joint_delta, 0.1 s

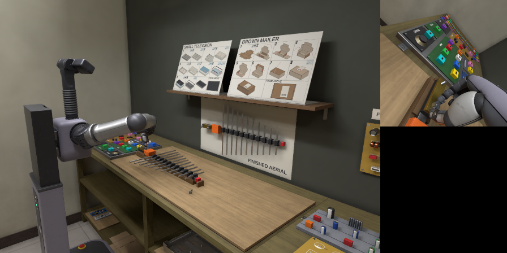R joints 121 52 58 111 -53 -48 -39, 441 -63 86, 0 -2 -100, 16 99 -2, 7, tips 12 26 105, 13 54 106, 6 36 63, -8 34 55. Torso joints 681. Base. Camera -315 -1461 572, 61 76 -22, 78 -62 0

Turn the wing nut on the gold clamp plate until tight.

R640482358605303644924499t501500500i500499499m500500500r500500500 B500500500
